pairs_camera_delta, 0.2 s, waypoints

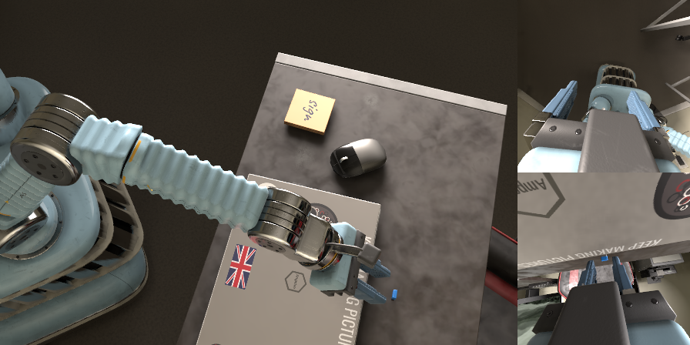R 182 173 946, 69 48 54, 25 -86 45, 32. L -309 -513 1111, 0 46 89, 44 80 -42, 94. Camera 959, 0 -46 -89

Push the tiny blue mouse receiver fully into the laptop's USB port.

R: position x=+2 y=+2 z=+2 rotation rx=-0.1 ry=+0.0 rz=+0.0 | L: position x=+0 y=+0 z=+0 rotation rx=+0.0 ry=+0.1 rz=+0.0
